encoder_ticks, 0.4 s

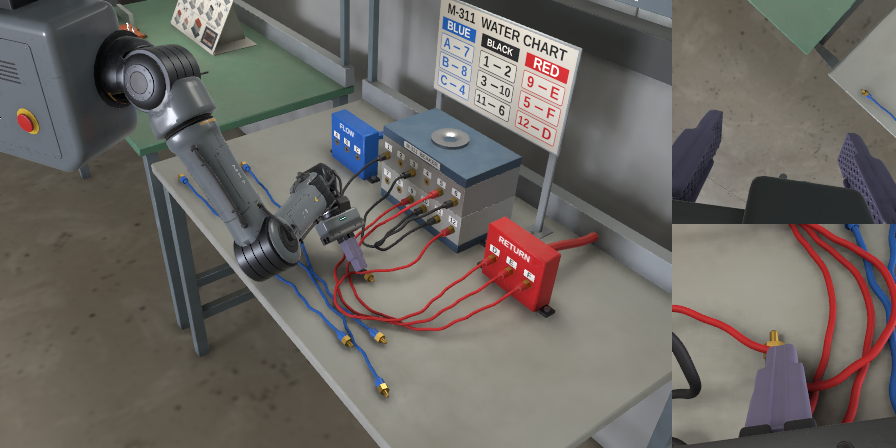R joints -14 38 -9 104 -4 -112 -49, 279 -509 813, -33 -65 -68, -90 44 1, 0. L joints 143 -3 132 71 78 61 -144, 535 396 1315, 0 0 -100, 0 -100 0, 94. Torso joints 464. Base. Camera -764 -975 1771, 72 36 -59, 44 -90 -1
1884,2485,1948,3226,1999,769,1494,0,3672,2014,3553,2859,2934,2741,409,94,464,0,0,2048

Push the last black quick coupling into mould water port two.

1879,2482,1957,3231,2000,771,1487,4,3672,2014,3553,2860,2934,2740,409,94,464,0,0,2048
